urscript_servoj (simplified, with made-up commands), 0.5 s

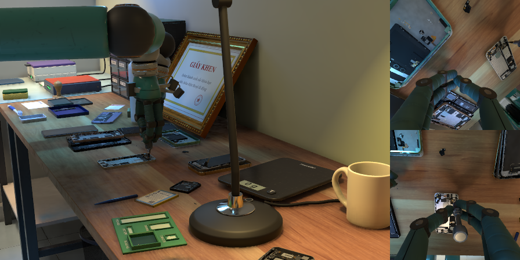R joints 107 52 -78 99 89 -84 155, 515 -96 65, 0 0 -100, 8 -100 0, 4, tips 0 -10 145, 12 10 146, -12 12 146. L joints 105 33 -73 58 -79 91 -91, 563 42 38, -28 -12 -95, -70 -65 29, 0, tips 0 6 145, 12 -4 146, -12 -3 146. Torso joints 381. Base. Camera 71 -1256 391, 43 87 -25, 90 -45 -2
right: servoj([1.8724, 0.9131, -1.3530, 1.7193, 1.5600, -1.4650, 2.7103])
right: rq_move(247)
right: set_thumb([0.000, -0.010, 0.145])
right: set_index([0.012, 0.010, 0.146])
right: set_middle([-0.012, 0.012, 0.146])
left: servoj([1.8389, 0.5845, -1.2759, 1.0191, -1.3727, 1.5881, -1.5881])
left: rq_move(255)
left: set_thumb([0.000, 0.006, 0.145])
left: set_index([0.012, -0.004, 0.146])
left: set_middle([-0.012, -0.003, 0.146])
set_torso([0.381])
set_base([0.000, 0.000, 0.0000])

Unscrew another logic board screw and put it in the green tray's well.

right: servoj([1.8670, 0.9107, -1.3551, 1.7154, 1.5548, -1.4607, 2.7083])
right: rq_move(255)
right: set_thumb([0.000, 0.008, 0.136])
right: set_index([0.012, -0.001, 0.141])
right: set_middle([-0.012, -0.006, 0.138])
left: servoj([1.8389, 0.5835, -1.2760, 1.0167, -1.3727, 1.5883, -1.5895])
left: set_thumb([0.000, 0.004, 0.144])
left: set_index([0.012, -0.002, 0.145])
left: set_middle([-0.012, -0.002, 0.146])
set_base([0.000, 0.000, -0.0001])
